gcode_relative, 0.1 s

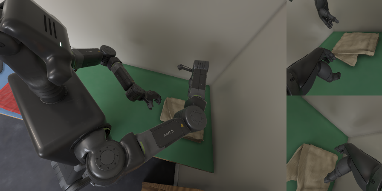R 631 -149 216, -24 -35 -90, 86 35 -37, 96, tips 15 -12 123, 21 106 124, 4 107 125, -13 107 122, -28 104 102. L 401 -73 152, 10 -26 -96, -100 -1 -10, 48, tips 15 -15 124, 21 -78 125, 4 -79 125, -12 -79 122, -28 -81 109. Base. Camera 32 -289 885, 41 36 -84, 77 -62 11

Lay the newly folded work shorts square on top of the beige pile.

T2 G91 G1 X0.7 Y3.0 Z3.9 A-0.4 B0.4 C-0.5 S52.3
T2 M100 (thumb) 0.0 -1.0 0.0
T2 M100 (index) 0.0 1.0 0.0
T2 M100 (middle) 0.0 1.1 0.0
T2 M100 (ring) 0.0 1.0 0.0
T2 M100 (little) 0.0 1.2 0.0
